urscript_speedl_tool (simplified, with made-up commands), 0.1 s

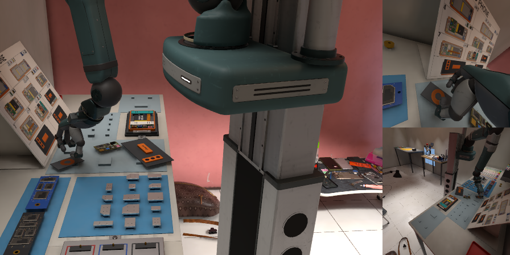R -321 501 1000, -14 98 -11, -74 -3 67, 17, tips 17 25 106, 17 70 108, 6 44 74. Base. Camera 527, 1 38 93, 100 -3 0

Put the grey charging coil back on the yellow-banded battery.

speedl(in_tool([0.014, -0.007, 0.044, 0.00, 0.00, 0.00]), a=5)
rq_move(189)
set_thumb([-0.011, -0.082, 0.011])
set_index([-0.010, 0.079, -0.010])
set_middle([0.000, 0.000, 0.000])
set_base([0.000, 0.000, 0.00])
